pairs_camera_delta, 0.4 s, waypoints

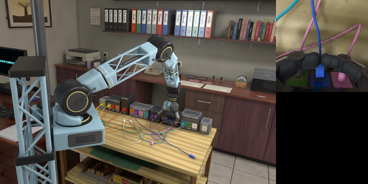R 222 225 1683, -10 94 33, -91 -22 35, 0, tips 0 -15 158, 30 110 168, 0 7 160, -30 110 168. Base. Camera 1565, 4 -95 -31

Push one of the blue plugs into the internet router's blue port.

position x=+2 y=-5 z=+11 rotation rx=-0.2 ry=-0.8 rz=+0.1 thumb thumb_x=+0 thumb_y=+4 thumb_z=-2 index index_x=+0 index_y=+6 index_z=-4 middle middle_x=+0 middle_y=-5 middle_z=-2 ring ring_x=+0 ring_y=+6 ring_z=-5 | base forward=+0 left=+0 turn_left=+0.0
